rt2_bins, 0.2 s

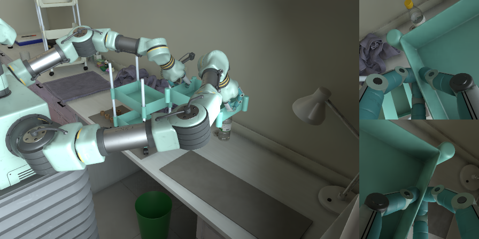R 685 -334 1186, 59 1 -81, 0 -100 -1, 0, tips 0 -8 146, 7 6 145, -5 6 146. L 688 -86 1186, 64 0 -77, 1 -100 0, 0, tips 0 8 146, 6 -5 145, -7 -5 144. Base. Camera -152 -881 1699, 62 60 -51, 71 -71 2

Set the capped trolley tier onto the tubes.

0 127 150 154 128 128 128 246 128 128 128 128 128 128 128 128 128 128 151 153 128 128 128 250 128 128 128 129 128 128 127 128 129 128 128 128
